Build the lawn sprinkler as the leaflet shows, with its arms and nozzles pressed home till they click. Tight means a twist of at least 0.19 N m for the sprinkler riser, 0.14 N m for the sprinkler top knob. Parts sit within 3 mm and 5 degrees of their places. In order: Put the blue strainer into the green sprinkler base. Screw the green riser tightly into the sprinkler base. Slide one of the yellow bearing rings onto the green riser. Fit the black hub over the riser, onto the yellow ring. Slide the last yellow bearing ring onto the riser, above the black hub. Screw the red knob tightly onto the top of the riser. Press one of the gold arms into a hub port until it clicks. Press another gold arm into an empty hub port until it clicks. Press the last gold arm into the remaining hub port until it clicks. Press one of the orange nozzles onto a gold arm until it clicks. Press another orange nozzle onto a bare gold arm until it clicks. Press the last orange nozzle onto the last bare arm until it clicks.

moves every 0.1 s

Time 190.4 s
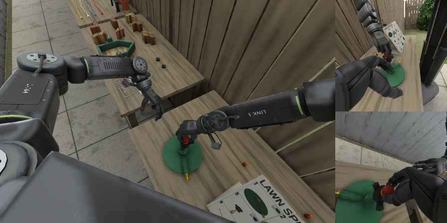C556 R519647310500600500402500521022t513520604i520554605m505555606r492534548l482535544e586547284 L482637333480586453408500540053t513494605i520428605m505428605r492466555l482467550e423568319

R501499499500519501500e481479507
R501499499500526500500t500511497r500501499e488489504
R503499499500536499500t500510498i499495499m500491497
R504500499500545498500t500509498i499497499m500494497r500501499e499503501
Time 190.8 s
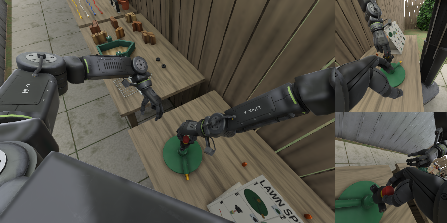C556 R519646310499600500413499549022t513519604i520553605m505554606r491535548l482535543e580542286 L482637332479586453408500540053t513494605i520428605m505428605r492466555l482467550e422568319

R503499499500553499500m500493497r500501499e509520498
R503500499500560500500t500510497i499495498m500492496e520545493
R504500499500564500500t501512497m500491496e523565488
R505500498500565499500t501513497r500501500e512572488
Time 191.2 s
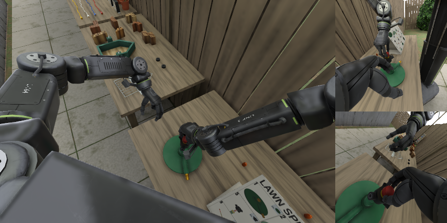C556 R519647310499600501464499593022t512519604i520553605m505554606r492536547l482535543e586554285 L482637333480586453408500540053t513494605i520428605m505428605r492466555l482467550e423568319

R504500497499565499500e487554498
R503500496499561500500i499494499e456508517
R502499497501542500500t498512497e456485520
hold
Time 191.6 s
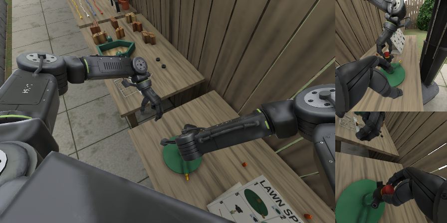C556 R520647310500600499532501595022t514521604i520554605m505555606r492536547l482535543e577563287 L482637332480586453408500540053t513494605i520428605m505428605r492466555l482467550e423568318

R502499497501507499500
hold
hold
hold
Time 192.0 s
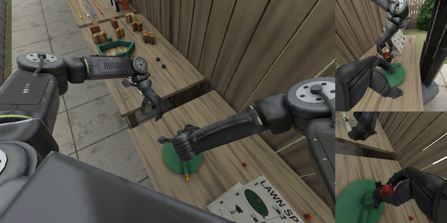C556 R520647309501600500538500592022t514520604i521554606m505555606r492536547l482535543e574562288 L482637332480586453408500540053t513494605i520428605m505428605r492466555l482467550e423568318

Rt498507498i499494498m500492497
R502500498t499502500i500498500m500498500
R502500498500498501500t500499500i500501500m500501500
R502500498500493501500t500499500i500502500m500501500e502494500
R501500498500474501500t499498500i499502500m500502500e514492496
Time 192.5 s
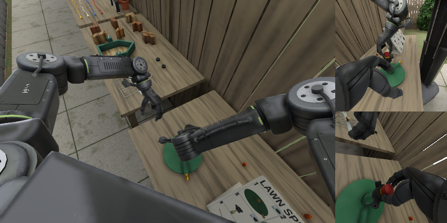C556 R520647309500600500536500593026t514519604i521557606m506557606r492536547l482535543e575561288 L482637332480586453408500540053t513494605i520428605m505428605r492466555l482467550e423568319

R500500499500455500500t500497500i499501500m500502500e535498487
R500500499500441500500t499495500i499506499m500508499r500500501l500500501e551503478
R500499499501436501500t499497500i499506499m500506499r500498503e547500477
R500498500501434501500t499499500i499506499m500504499r500498505l500498504e529479487
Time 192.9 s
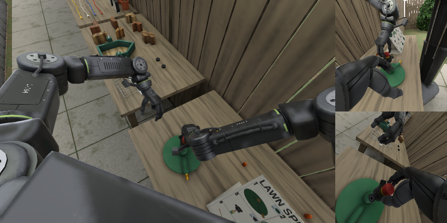C556 R520647309501600499477502597035t514515604i520563605m506563606r492536548l482535544e588561283 L482637332480586453408500540053t513494605i520428605m505428605r492466555l482467550e423568319

R500498500501434501500i500502500r500499503l500499503e509463498
R500499499501434501500i500499500r500500502
R500499499500434501500m500499500r500500502l500500501
R501498499500434501500l500500501
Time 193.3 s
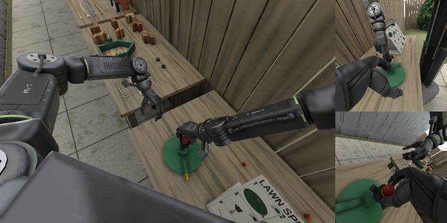C556 R519647310501600501415500553036t513515604i520564605m506564605r492534552l481534547e588549284 L482637333479586453408500540053t513494605i520428605m505428605r492466555l482467550e422568319

R501497499499434500500l500500501e463479515
R502498498499434500500r500500502l501500501e469496512
R503499497499434499500l501500501e478515509
R504500497499434498500l500500501e485530507
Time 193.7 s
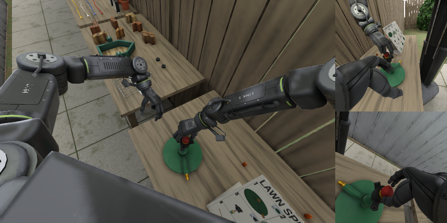C556 R518646310498600501403499477036t513515604i520564605m506563605r492534554l482533548e577545288 L482637333480586453408500540053t513494605i520428605m505428605r492466555l482467550e423568319

R505500498500435498500i500498500m500497500r500500501l500499502e485539505 Le501502500
R506500499500435497500t499500500i500495500m500495500e481543504
R505500499500439497500m500495500e477542503
R505501499500456497500i500495500m500495500e482533501
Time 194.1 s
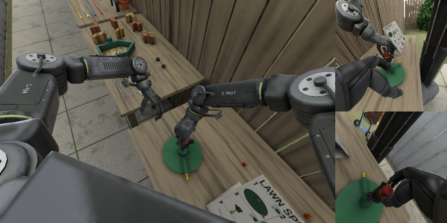C556 R519646309499600500446499416032t513515604i520560605m506559605r492534555l482532550e572559289 L482637332479586453408500540053t513494605i520428605m505428605r492466555l482467550e422568318

R504501499500476498500i500495500m500495500e489520500
Ri500495500m500495500e496508499
R503499499500498499500i500495500m500495500
Ri500495500m499500500
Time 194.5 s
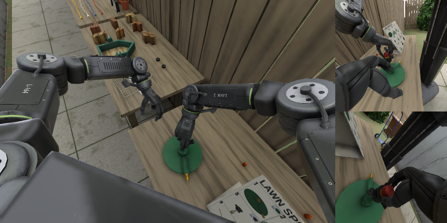C556 R519647309500600500465500406028t513515604i520555605m506555606r492534555l482532550e570563289 L482637332480586453408500540053t513494605i520428605m505428605r492466555l482467550e423568319

R502499499501503499500t500504500i500499500m500498499
R502500499501521499500t501511498i499496498m500495497r500500499l500501499e519504494
R502500500501542500500t501518496i499493497m500491496r500500497l501500498
R502500500500556500500t501520495i498490497m499489496
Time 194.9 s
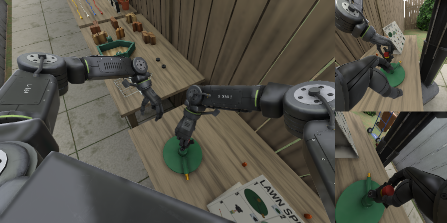C556 R520647309501600501446501416022t513519604i520554605m506555605r492534554l482533549e576564288 L482637333480586453408500540053t513494605i520428605m505428605r492466555l482467550e423568319

R502499499500562501500t501517495m499489495l501500498e547499481
R502499499500563501500t502518495i498489497m499487495r500500498l501500498
R502499500501563501500r500500498
R501499500501563501500m500486495r500500498l500500498
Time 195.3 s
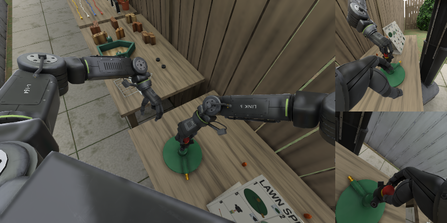C556 R519647310501600500403501474021t512521604i520554605m505555605r492534551l483533547e589561282 L482637333480586453408500540053t513494605i520428605m505428605r492466555l482467550e423569319

R499499498500561502500r500500498l500500498
R501498499500550503500e464445517
R503498499500538501500i499491497m499488495r500500498l500501498e472465511
R504499500500529499500
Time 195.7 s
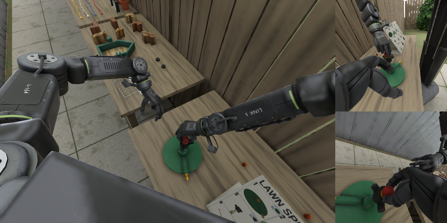C556 R518647309498600500407498536021t512519604i520552605m506553606r492534549l482533545e582543286 L482637332479586453408500540053t513494605i520428605m505428605r492466555l482467550e423568318

R505499499500525498500e496495501
R505499498500524499500t504520495r500501499l500501499e497499501
R504499499500533500500e504509499
R503499500500546500500t505518495m499486494e511523497
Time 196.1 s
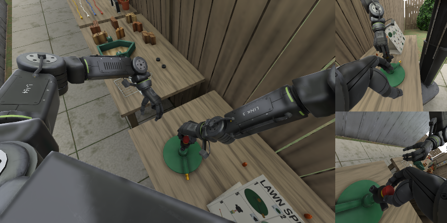C556 R519647310500600500422499563021t510520604i521552605m506555606r492535548l482534543e581543286 L482637333480586453408500540053t513494605i520428605m505428605r492466555l482467550e423568319

R503499500500557500500e521545492
R503499499500561499500t507518495r499501499e522567487
R505499498500558499500
R505499498500553499500t511519495m498485493
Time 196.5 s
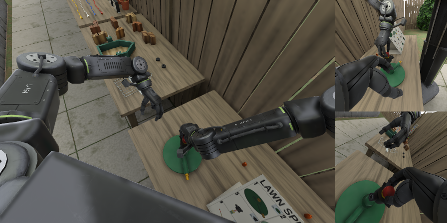C556 R519647310500600500479500598021t507520604i521551605m506556606r491535547l482535543e587561283 L482637333480586453408500540053t513494605i520428605m505428605r492466555l482467550e423568319

R505499498500548500500e481529503
R503500496500545500500t511517495m498481492e459495518
R504499496500535500500t504513496m500480491r500501500e459479520
Rt501511497m500482493e469478515
